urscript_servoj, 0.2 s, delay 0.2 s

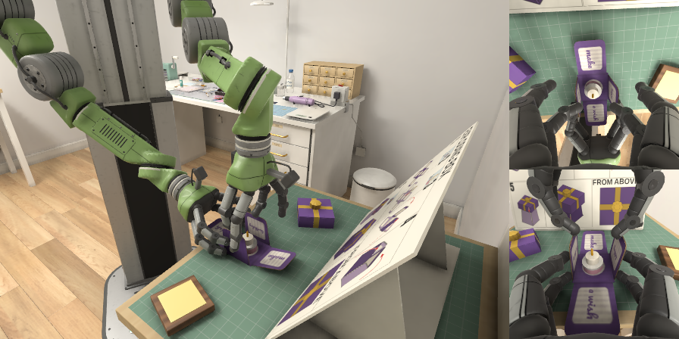R joints -52 -7 29 35 51 27 36, 468 168 830, 80 49 -34, 52 -85 -1, 70, tips 18 -42 147, 18 44 146, -18 42 146, -18 -43 146. L joints -1 -9 61 35 33 -105 149, 509 191 879, -1 0 -100, 42 -91 -1, 117, tips 18 69 147, 18 -64 147, -18 -25 143, -18 33 145. Torso joints 841. Base. Camera 939 18 1225, -83 34 -45, 38 93 -1
servoj([-0.9128, -0.1304, 0.5024, 0.6034, 0.8842, 0.4686, 0.6207]) # right
rq_move(113) # right
set_thumb([0.018, -0.042, 0.147]) # right
set_index([0.018, 0.044, 0.146]) # right
set_middle([-0.018, 0.042, 0.146]) # right
set_ring([-0.018, -0.043, 0.146]) # right
servoj([-0.0172, -0.1584, 1.0579, 0.6124, 0.5781, -1.8384, 2.6059]) # left
rq_move(18) # left
set_thumb([0.018, 0.069, 0.147]) # left
set_index([0.018, -0.064, 0.147]) # left
set_middle([-0.018, -0.025, 0.143]) # left
set_ring([-0.018, 0.033, 0.145]) # left
set_torso([0.841])
set_base([0.000, 0.000, 0.0000])

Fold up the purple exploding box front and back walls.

servoj([-0.9155, -0.1342, 0.5084, 0.6026, 0.8884, 0.4694, 0.6130]) # right
rq_move(134) # right
set_index([0.018, 0.034, 0.145]) # right
set_middle([-0.018, 0.041, 0.146]) # right
set_ring([-0.018, -0.040, 0.146]) # right
servoj([-0.0172, -0.1909, 1.0913, 0.6311, 0.5895, -1.8543, 2.6146]) # left
rq_move(19) # left
set_thumb([0.018, 0.068, 0.147]) # left
set_middle([-0.018, -0.032, 0.145]) # left
set_ring([-0.018, 0.038, 0.146]) # left
set_base([0.000, 0.000, 0.0001])
